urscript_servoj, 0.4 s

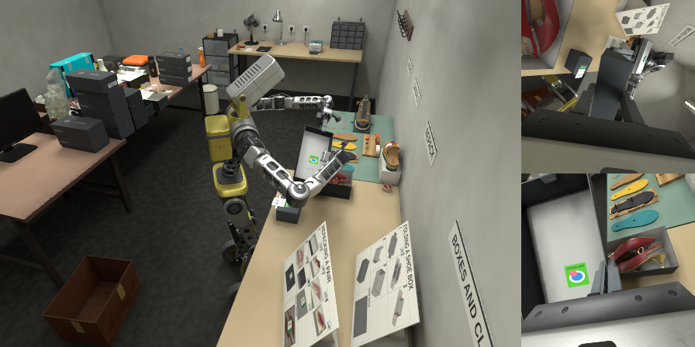R joints 57 60 -55 102 -64 62 -34, 457 -153 256, 11 79 -60, 91 -32 -26, 3. L joints 78 24 -68 67 -44 84 32, 471 -4 333, -41 -81 -42, 7 -49 87, 44. Torso joints 471. Base. Camera -133 -1363 1141, 16 79 -59, 98 -21 -1
servoj([0.9941, 1.0489, -0.9673, 1.7884, -1.1166, 1.0826, -0.5944]) # right
rq_move(249) # right
servoj([1.3551, 0.4257, -1.1809, 1.1764, -0.7746, 1.4660, 0.5532]) # left
rq_move(153) # left
set_torso([0.471])
set_base([0.000, 0.000, 0.0000])

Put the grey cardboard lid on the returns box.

servoj([0.9964, 1.0629, -0.9587, 1.7898, -1.1031, 1.0943, -0.5998]) # right
rq_move(186) # right
servoj([1.3549, 0.4261, -1.1810, 1.1774, -0.7747, 1.4654, 0.5535]) # left
rq_move(168) # left
set_base([0.000, 0.000, -0.0001])
